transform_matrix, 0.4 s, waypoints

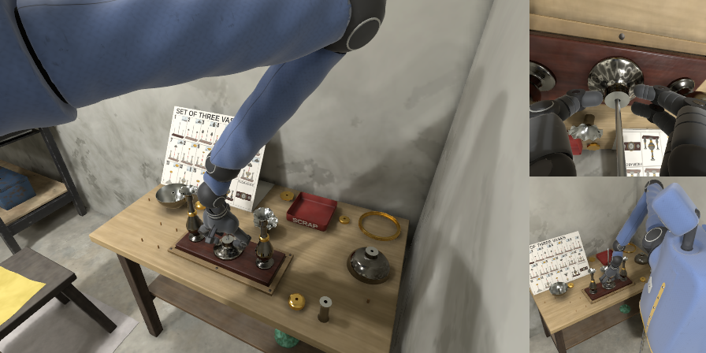R 275 -701 780, 21 -21 -95, 86 51 8, 44, tips 0 -34 158, 15 32 160, -15 33 160. Base. Camera -375 -378 1493, 67 -50 -54, -61 -79 -2
matrix: -0.469 0.858 0.212 0.275 0.834 0.508 -0.214 -0.701 -0.291 0.076 -0.954 0.780; gripper: 0.044; thumb: 0.000 -0.034 0.158; index: 0.015 0.032 0.160; middle: -0.015 0.033 0.160
base: 0.000 0.000 0.000

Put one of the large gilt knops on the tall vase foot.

matrix: -0.445 0.870 0.210 0.252 0.844 0.486 -0.224 -0.674 -0.297 0.078 -0.952 0.794; gripper: 0.052; thumb: 0.000 -0.038 0.161; index: 0.015 0.036 0.163; middle: -0.015 0.037 0.163
